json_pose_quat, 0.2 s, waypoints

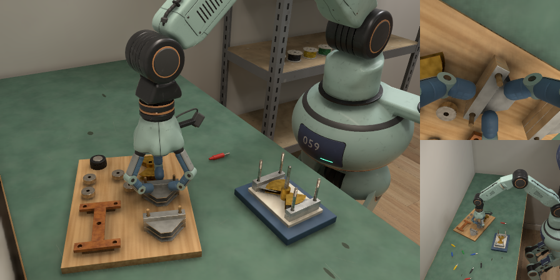R 553 -28 39, 2 4 -100, 53 85 5, 32, tips 0 -24 133, 21 12 133, -21 12 133. Base. Camera 890 457 497, -59 -62 -52, -74 67 3
{"arm": {"position": [0.553, -0.028, 0.039], "rotation": [0.006, 0.274, 0.961, 0.024], "gripper": 0.032, "thumb": [0.000, -0.024, 0.133], "index": [0.021, 0.012, 0.133], "middle": [-0.021, 0.012, 0.133]}, "base": [0.000, 0.000, 0.000]}

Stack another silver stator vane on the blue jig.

{"arm": {"position": [0.553, -0.028, 0.036], "gripper": 0.033, "index": [0.021, 0.012, 0.132], "middle": [-0.021, 0.013, 0.132]}}
